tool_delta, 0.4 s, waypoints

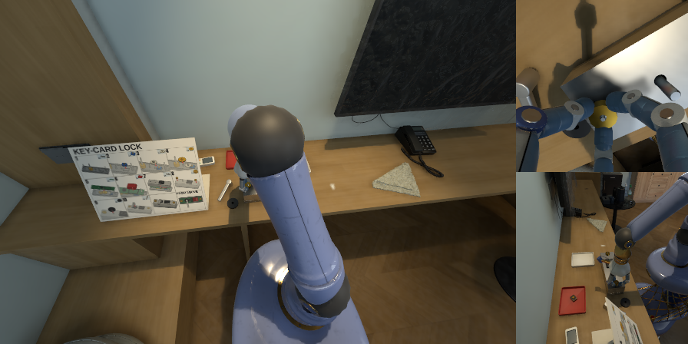R -42 622 436, 0 100 1, 60 1 -80, 19, tips 0 -17 146, 18 3 146, -15 10 146. Camera 701, 0 78 63, 100 0 0

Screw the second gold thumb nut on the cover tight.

R500500499500500495485t500506497i488502496m506492496
